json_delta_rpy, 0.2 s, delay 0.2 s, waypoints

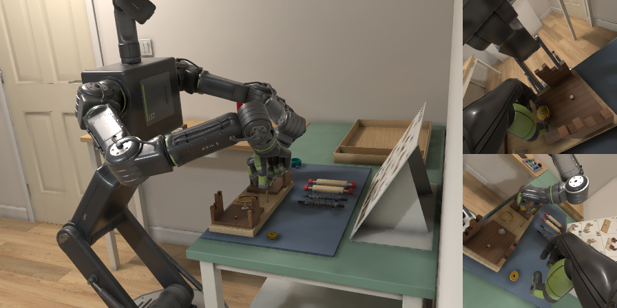R 531 -202 158, -1 0 -100, -1 100 0, 13, tips 17 27 107, 17 66 108, 6 43 74, -10 40 66, -22 39 59. L 419 40 56, 0 0 -100, 100 0 0, 15, tips 16 -26 124, 15 -68 125, 7 -44 70, -10 -42 62, -21 -41 56. Base. Camera 927 -1214 608, -41 85 -31, 91 41 -9

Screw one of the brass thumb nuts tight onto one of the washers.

{"right": {"position": {"x": -0.2, "y": 0.6, "z": 0.2}, "thumb": {"thumb_x": -0.1, "thumb_y": 0.0, "thumb_z": -0.4}, "index": {"index_x": -0.1, "index_y": -0.1, "index_z": 0.0}, "middle": {"middle_x": 0.0, "middle_y": 0.1, "middle_z": 0.2}, "ring": {"ring_x": 0.0, "ring_y": 0.2, "ring_z": -0.3}, "little": {"little_x": 0.2, "little_y": 0.0, "little_z": 0.0}}, "left": {"position": {"x": 0.4, "y": 0.1, "z": 0.8}, "rotation": {"roll": 0.0, "pitch": -0.2, "yaw": 0.3}, "grip": 0.00, "thumb": {"thumb_x": -1.8, "thumb_y": -14.8, "thumb_z": -3.1}, "index": {"index_x": 2.7, "index_y": 16.4, "index_z": -3.0}, "middle": {"middle_x": 0.0, "middle_y": 0.0, "middle_z": -0.3}, "ring": {"ring_x": -0.1, "ring_y": 0.0, "ring_z": 0.2}, "little": {"little_x": -0.3, "little_y": 0.0, "little_z": -0.4}}, "base": {"forward": 0.2, "left": -0.9, "turn_left": 0.0}}
